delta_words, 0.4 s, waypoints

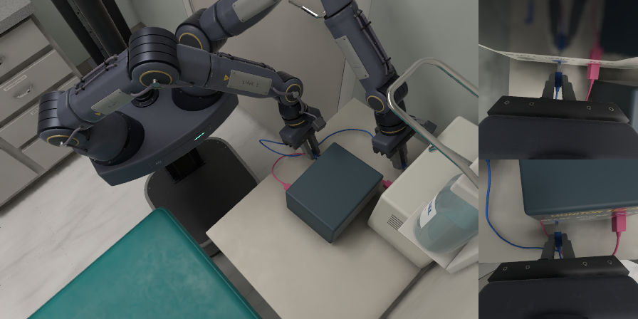R 74 867 478, 29 91 -29, -71 0 -70, 14. L 293 868 433, 28 91 -31, -74 0 -67, 13. Base. Camera 1717, -13 87 47, 99 15 0

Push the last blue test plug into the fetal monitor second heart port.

R right 5 near 6 tipaway 0 close 14 L right 5 near 6 tipaway 0 close 13 B500500500
